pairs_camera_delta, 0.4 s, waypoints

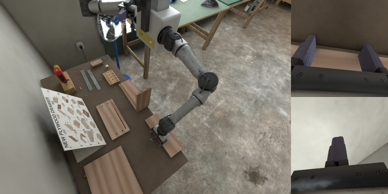R -133 -439 732, -42 76 -50, 91 38 -19, 0. L 73 270 885, -27 63 72, -56 -72 42, 90. Base. Camera 1700, 5 -53 -85

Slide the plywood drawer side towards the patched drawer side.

R: position x=+1 y=-2 z=+2 rotation rx=-0.1 ry=+0.5 rz=+0.0 grip=+1 | L: position x=-8 y=+5 z=-5 rotation rx=+0.6 ry=+0.4 rz=-0.5 grip=+1 | base forward=+0 left=+0 turn_left=+0.0
